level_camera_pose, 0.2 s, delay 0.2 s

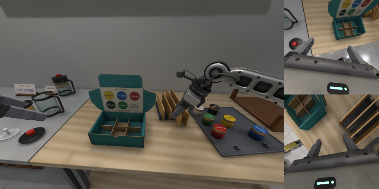R 148 285 364, -40 89 20, 50 3 87, 70. L -312 180 233, 29 77 57, 89 0 -46, 110. Base. Camera 417, 0 49 87, 100 0 0
R537571341460589520550503587070 L422545308529577557589500454110 B500500500

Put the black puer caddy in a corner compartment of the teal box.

R554571350470591529574503567070
